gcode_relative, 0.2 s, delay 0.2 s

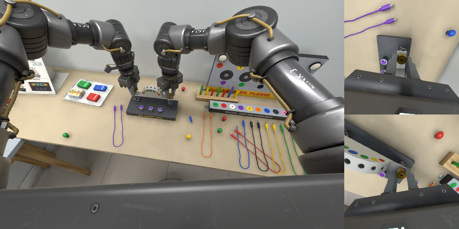R 576 -14 110, 0 0 -100, 53 -85 0, 24. L 612 172 110, 0 0 -100, 95 -32 0, 25. Base. Camera 119 -3 640, 54 -2 -84, -4 -100 0

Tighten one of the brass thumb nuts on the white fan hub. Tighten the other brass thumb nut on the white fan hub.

T1 G91 G1 X0.0 Y-0.1 Z0.0 A0.3 B0.0 C-0.5 S39.3
T2 G91 G1 X-0.3 Y0.0 Z-0.1 A0.4 B-0.1 C-0.6 S39.7
